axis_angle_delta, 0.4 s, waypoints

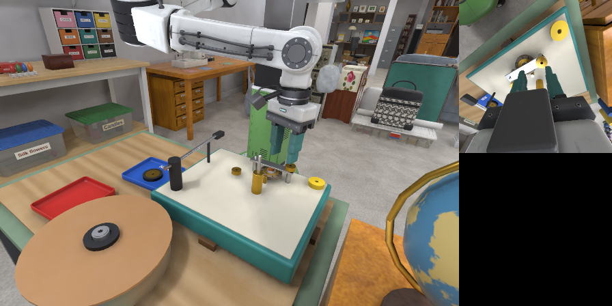R 522 397 948, 0 0 -100, 21 98 0, 40. Base. Camera 981 618 1208, -67 -57 -47, -66 75 4

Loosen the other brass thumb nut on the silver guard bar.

position: -0.9 1.8 -1.5; rotation: 0.00 0.00 -1.00 35.7
base: 0.0 0.0 0.0
